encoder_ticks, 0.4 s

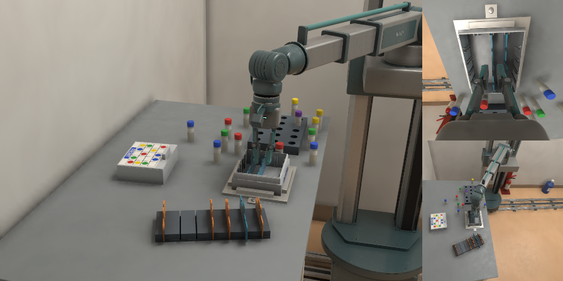R joints 31 91 142 156 3 -86 -29, 726 -386 69, 10 0 -99, -3 -100 0, 16. Torso joints 642. Base. Camera 1866 -237 635, -88 -22 -41, -24 97 0
2395,3084,142,156,2079,1071,1720,16,642,0,0,2048

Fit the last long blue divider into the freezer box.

2393,3116,146,159,2079,1038,1718,22,642,0,0,2048
